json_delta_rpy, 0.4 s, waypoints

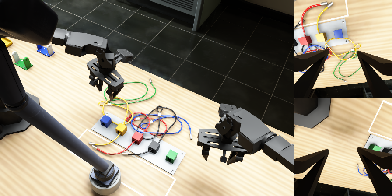R 172 -297 135, 1 1 -100, -30 95 1, 60. L 225 134 141, 0 0 -100, 30 95 0, 60. Camera -313 -285 893, 59 28 -75, 47 -88 3

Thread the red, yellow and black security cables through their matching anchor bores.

{"right": {"position": {"x": 0.0, "y": 0.0, "z": 10.4}, "rotation": {"roll": 0.2, "pitch": -0.1, "yaw": -0.1}, "grip": 0.98}, "left": {"position": {"x": 14.0, "y": 88.4, "z": 21.2}, "rotation": {"roll": 0.0, "pitch": 0.2, "yaw": 0.4}, "grip": 0.98}}
